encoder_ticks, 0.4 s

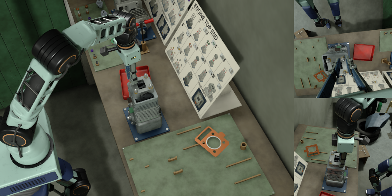R joints 21 29 56 109 -28 58 -143, 443 171 253, 0 -1 -100, -17 99 -1, 21. Torso joints 400. Base. Camera 258 -829 1469, 14 58 -80, 95 -31 -7
2291,2373,2681,3285,1724,2703,425,21,400,0,0,2048

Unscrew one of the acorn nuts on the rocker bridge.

2251,2347,2627,3292,1758,2685,616,21,400,0,0,2048
